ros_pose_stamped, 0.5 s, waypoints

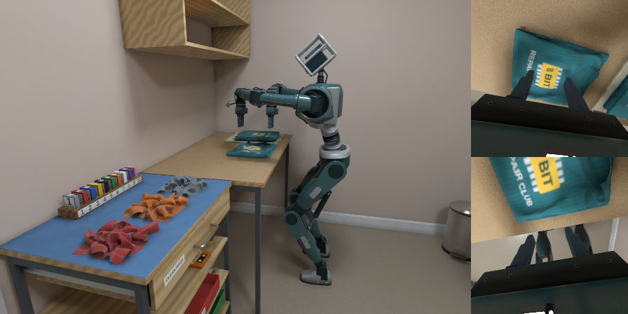R 323 -13 983, 0 9 -100, 0 -100 -9, 58. L 525 -14 985, -1 8 -100, 1 -100 -8, 58. Base. Camera -12 1823 1303, 29 -92 -27, -96 -30 -2
right_pose: {position: {x: 0.3230, y: -0.0128, z: 0.9832}, orientation: {x: -0.999, y: 0.000, z: 0.001, w: 0.046}}
right_gripper: {position: 0.0582}
left_pose: {position: {x: 0.5252, y: -0.0144, z: 0.9855}, orientation: {x: -0.999, y: -0.005, z: 0.003, w: 0.042}}
left_gripper: {position: 0.0581}
base: {forward: 0.0000, left: 0.0000, turn_left: 0.000}

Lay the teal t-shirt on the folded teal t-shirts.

right_pose: {position: {x: 0.3230, y: -0.0133, z: 0.9830}, orientation: {x: -0.999, y: 0.000, z: 0.001, w: 0.047}}
left_pose: {position: {x: 0.5252, y: -0.0150, z: 0.9855}, orientation: {x: -0.999, y: -0.004, z: 0.002, w: 0.042}}
base: {forward: -0.0025, left: 0.0163, turn_left: 0.000}
